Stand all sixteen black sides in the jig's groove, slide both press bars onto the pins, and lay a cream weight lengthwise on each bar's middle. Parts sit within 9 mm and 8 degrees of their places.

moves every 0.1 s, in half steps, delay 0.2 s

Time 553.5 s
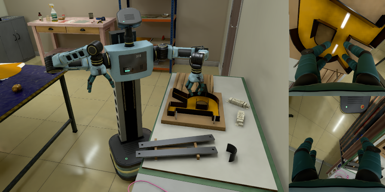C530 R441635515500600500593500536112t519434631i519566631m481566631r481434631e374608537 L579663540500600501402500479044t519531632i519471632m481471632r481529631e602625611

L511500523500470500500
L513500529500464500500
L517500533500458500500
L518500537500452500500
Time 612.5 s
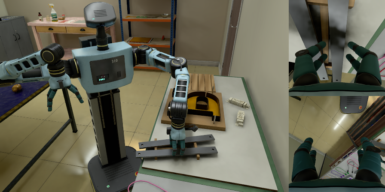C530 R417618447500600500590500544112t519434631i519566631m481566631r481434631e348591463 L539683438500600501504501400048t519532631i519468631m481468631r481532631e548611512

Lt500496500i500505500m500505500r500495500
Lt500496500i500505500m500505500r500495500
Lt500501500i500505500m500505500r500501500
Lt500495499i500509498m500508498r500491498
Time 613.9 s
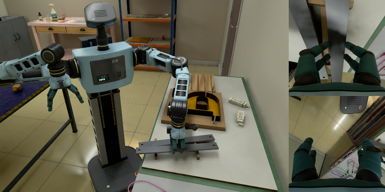C530 R417618446500600500590500544112t519434631i519566631m481566631r481434631e348591463 L539676438500600500505500400033t519525630i519476631m481476631r481525631e550606513

L549444570500474500500
L562464587500468500500
L568478595500466500500
L570488597500464500500
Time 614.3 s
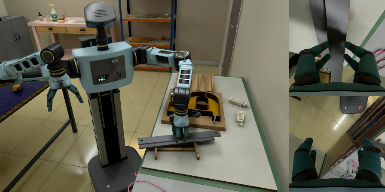C530 R417618446500600500590500544112t519434631i519566631m481566631r481434631e348591463 L545665445500600500515500401033t519525630i519476631m481476631r481525631e557600523

L570492597500464500500
L568494599502464500500
L568494599502464500500
L568494599502462500500
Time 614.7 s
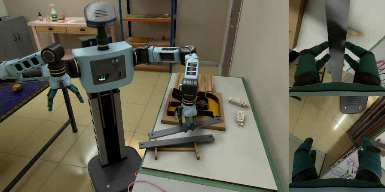C530 R417618447500600500590500544112t519434631i519566631m481566631r481434631e348591463 L556664460500600499534499406033t519525630i519476631m481476631r481525631e566600539

L570494599500462500500
L568494599500462500500
L568494597500464500500
L568494597502464500500
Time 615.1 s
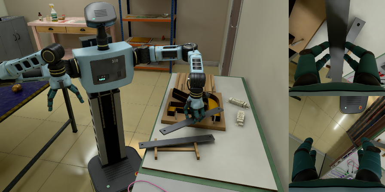C530 R417618447500600500590500544112t519434631i519566631m481566631r481434631e348591463 L567664476500600500553500415033t519525630i519476631m481476631r481525631e569601555

L568492597502464500500
L568492597502464500500
L568492597500464500500
L568494597500462498500
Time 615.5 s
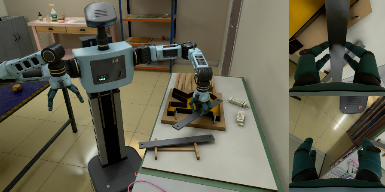C530 R417618447500600500590500544112t519434631i519566631m481566631r481434631e348591463 L579664492500600500569500427033t519525630i519476631m481476631r481525631e570604570

L566494597500462498500
L566494595502464498500
L566492595502464500500
L566492595502464500500
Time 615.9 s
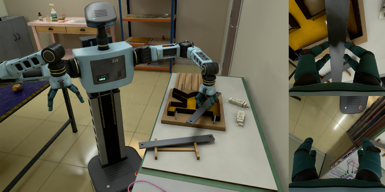C530 R417618447500600500590500544112t519434631i519566631m481566631r481434631e348591463 L590664507500600499582500443033t519525630i519476631m481476631r481525631e567607582

L566494595500464500500
L564496593500466498500
L556500585500468498500e482512533
L545506568502474498500e487512521
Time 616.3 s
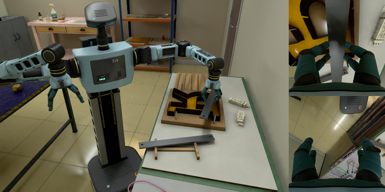C530 R418618447500600500590500544112t519434631i519566631m481566631r481434631e348591463 L601664522499600500592500461033t519525630i519476631m481476631r481525631e564608591

L530512547502482500500
L515512527t500472488i500543474
L505508512
L500502504500498498500
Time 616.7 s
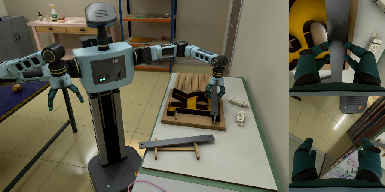C530 R418618447500600500590500544112t519434631i519566631m481566631r481434631e348591463 L609667533499600500597501474033t519525630i519476631m481476631r481525631e562610594

hold
hold
hold
hold
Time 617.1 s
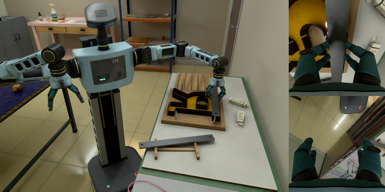C530 R417618447500600500590500544112t519434631i519566631m481566631r481434631e348591463 L610668534500600500597500476033t519525630i519476631m481476631r481525631e562610594

hold
L494490500
L492488500
L492488500
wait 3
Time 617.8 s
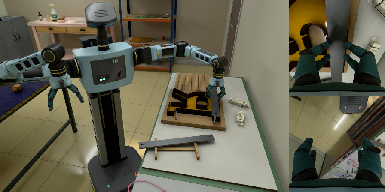C530 R417618447500600500590500544112t519434631i519566631m481566631r481434631e348591463 L609668534500600500597500476033t519525630i519476631m481476631r481525631e562610594

hold
L494494500
L494498500
L494502500
L496504502
L496506502
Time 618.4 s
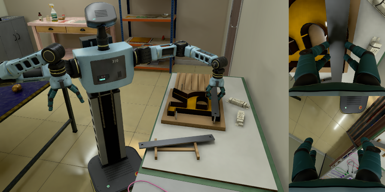C530 R417618447500600500590500544112t519434631i519566631m481566631r481434631e348591463 L609669533500600500597500476033t519525630i519476631m481476631r481525631e562610594

L498506502
L496506500
L496506500
L496506500
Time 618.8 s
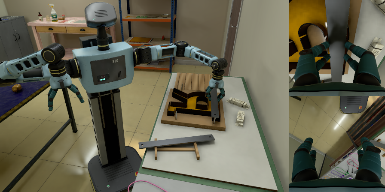C530 R418618447500600500590500544112t519434631i519566631m481566631r481434631e348591463 L609671534500600500597500476033t519525630i519476631m481476631r481525631e562610594

L496508502
L496508502
L496506502
L496502500
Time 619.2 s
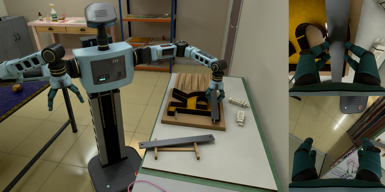C530 R417618447500600500590500544112t519434631i519566631m481566631r481434631e348591463 L609674534500600500597500476033t519525630i519476631m481476631r481525631e562610594

hold
hold
L496492502
hold
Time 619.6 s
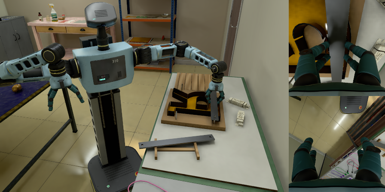C530 R417618447500600500590500544112t519434631i519566631m481566631r481434631e348591463 L609675534500600500597500476033t519525630i519476631m481476631r481525631e562610594

hold
L496496502t500481494i500531486m500530487r500469487
Lt500495499i500508498m500508498r500492498
Lt500502500i500498500m500498500r500502500
Lt500503500i500496500m500496500r500503500
L498496500t500504500i500496500m500496500r500504500
Li500497500m500497500
hold
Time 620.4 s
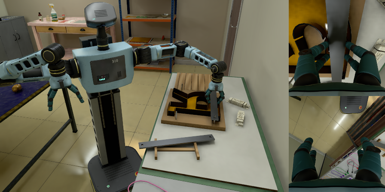C530 R417618447500600500590500544112t519434631i519566631m481566631r481434631e348591463 L609675534500600500597500476039t519528630i519473631m481473631r481528631e562610594

Li500497500m500497500r500502500
L498496502t500503500i500495500m500495500r500504500
L498488502t500504501
L496476502t500505501
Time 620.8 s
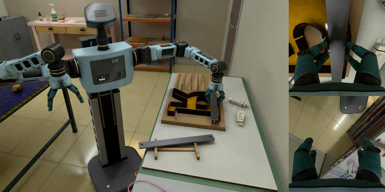C530 R417618447500600500590500544112t519434631i519566631m481566631r481434631e348591463 L609675533500600500597500476044t519530630i519470631m481470631r481531631e562610593

L494458498500502500500t500502501
L484442489500506500500
L465436468500516500500
L442440445500528500500
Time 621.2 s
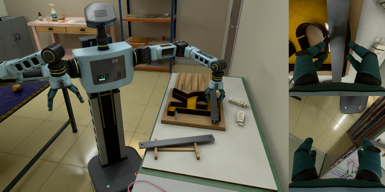C530 R417618447500600500590500544112t519434631i519566631m481566631r481434631e348591463 L609671533500600500597500475052t519535631i519466631m481466631r481534631e562610594

L421454424500538500500
L408472412500544500500
L400486405500548502500
L398494403500548502500
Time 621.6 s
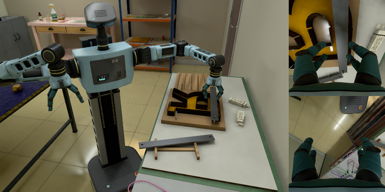C530 R417618447500600500590500544112t519434631i519566631m481566631r481434631e348591463 L600662524501600500592499461052t519534631i519466631m481466631r481534631e564609591

L398498403500550502500e523482435
Re498496502 L396498403500550502500e521476427
L396498403500550502500
L396498403498548500500
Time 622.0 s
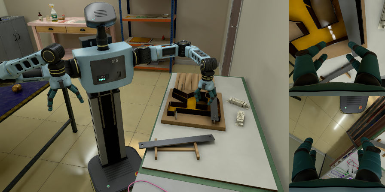C530 R417618447500600500590500544112t519434631i519566631m481566631r481434631e348591463 L584661508500600501578500437052t519534631i519466631m481466631r481534631e567606581

L398498403498548500500
L398500403498548500500
L398500403498550502500e499474388
L398500403498550502500
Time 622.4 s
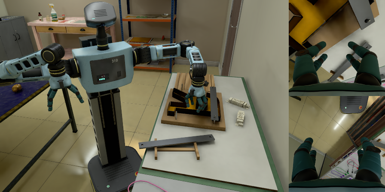C530 R417618447500600500590500544112t519434631i519566631m481566631r481434631e348591463 L567661492501600501558500418052t519534631i519466631m481466631r481534631e570602566

L400498405498548502500
L408498412498544500500
L417498422498538500500
L433498435498532502500
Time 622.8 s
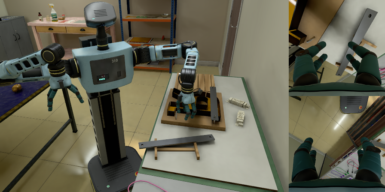C530 R417618447500600500590500544112t519434631i519566631m481566631r481434631e348591463 L551661476500600501533500406052t519534631i519466631m481466631r481534631e568599548

L450500452498524502500
L465500468500518502500
L479500481
L488498491498506500500
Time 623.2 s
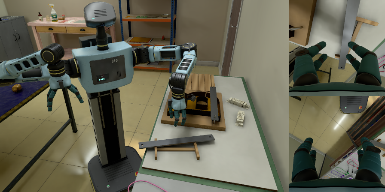C530 R417618446500600500590500544112t519434631i519566631m481566631r481434631e348591463 L541661466500600501516501401052t519534631i519466631m481466631r481534631e565598537

hold
L498498500
hold
hold
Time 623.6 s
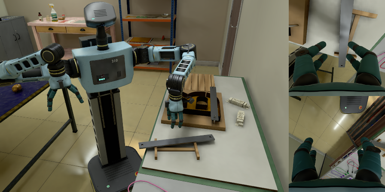C530 R417618447500600500590500544112t519434631i519566631m481566631r481434631e348591463 L539661464500600500513500401052t519534631i519466631m481466631r481534631e564598536

hold
hold
L502500504
L504502504
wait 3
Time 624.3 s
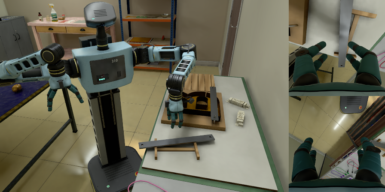C530 R417618447500600500590500544112t519434631i519566631m481566631r481434631e348591463 L539661464500600500513500401052t519534631i519466631m481466631r481534631e564598536

hold
L500504500
L502512496
L505526488
L509540480
